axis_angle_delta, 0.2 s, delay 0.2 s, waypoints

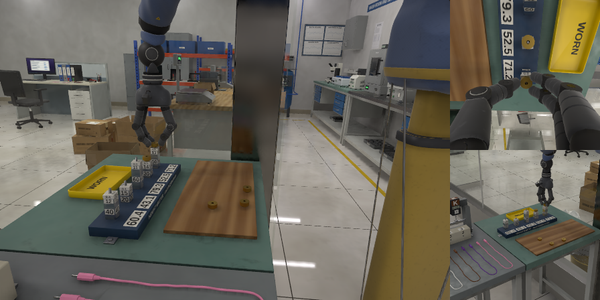R -260 -951 122, 0 0 -100, -22 -98 0, 17, tips 0 -20 176, 15 19 178, -15 18 178. Base. Camera 629 -837 373, -94 12 -31, 12 99 3

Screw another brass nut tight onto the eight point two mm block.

position: 0.0 0.0 0.0; rotation: 0.15 0.08 -0.99 0.2; gripper: 0.0; thumb: 0.0 0.2 -0.1; index: 0.0 -0.2 -0.1; middle: 0.0 -0.2 -0.1
base: 0.0 0.0 0.0
